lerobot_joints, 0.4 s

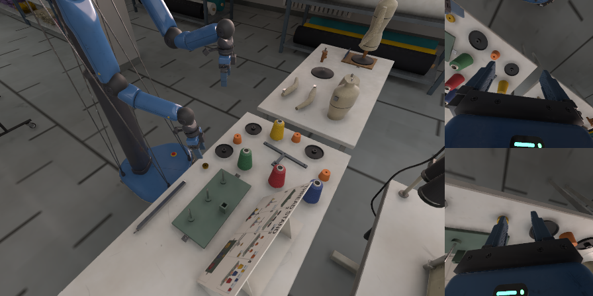R joints 8 -2 81 2 -67 -9, 446 -264 55, 21 0 -98, 0 100 0, 50. L joints -24 26 89 0 -115 24, 528 8 303, 0 0 -100, 0 100 0, 94. Torso joints 831. Base. Camera 678 -975 884, -12 67 -74, 99 16 -1
{"right_j1.pos": 8.2, "right_j2.pos": -2.4, "right_j3.pos": 81.1, "right_j4.pos": 1.9, "right_j5.pos": -66.8, "right_j6.pos": -8.6, "right_grip.pos": 53, "left_j1.pos": -24.4, "left_j2.pos": 26.0, "left_j3.pos": 88.7, "left_j4.pos": 0.0, "left_j5.pos": -114.7, "left_j6.pos": 24.4, "left_grip.pos": 100, "t1.pos": 830.9, "forward.pos": 0.0, "left.pos": 0.0, "turn_left.pos": 0.0}

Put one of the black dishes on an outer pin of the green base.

{"right_j1.pos": 8.4, "right_j2.pos": -2.5, "right_j3.pos": 81.3, "right_j4.pos": 2.0, "right_j5.pos": -66.8, "right_j6.pos": -8.9, "right_grip.pos": 53, "left_j1.pos": -24.7, "left_j2.pos": 25.9, "left_j3.pos": 89.0, "left_j4.pos": -0.1, "left_j5.pos": -114.9, "left_j6.pos": 24.6, "left_grip.pos": 100, "t1.pos": 830.9, "forward.pos": 51.8, "left.pos": 33.7, "turn_left.pos": 0.0}
